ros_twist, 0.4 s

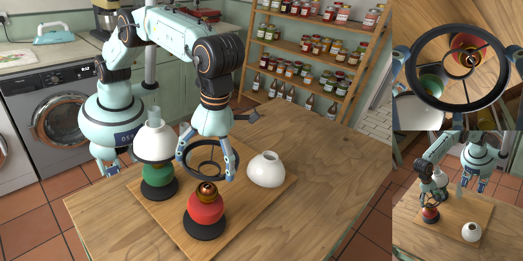R 612 -40 237, -1 3 -100, 37 -93 -3, 136, tips 0 -76 147, 66 37 147, -66 38 147. Base. Camera 931 -365 633, -62 53 -58, 63 77 4

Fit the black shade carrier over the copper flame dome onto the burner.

twist: {linear: {x: 0.035, y: -0.043, z: -0.061}, angular: {x: -0.01, y: 0.00, z: 0.04}}
gripper: {position: 0.121}
thumb: {thumb_x: 0.000, thumb_y: 0.000, thumb_z: 0.000}
index: {index_x: 0.000, index_y: 0.000, index_z: 0.000}
middle: {middle_x: 0.000, middle_y: 0.000, middle_z: 0.000}
cmd_vel: {linear: {x: 0.000, y: 0.000}, angular: {z: 0.000}}
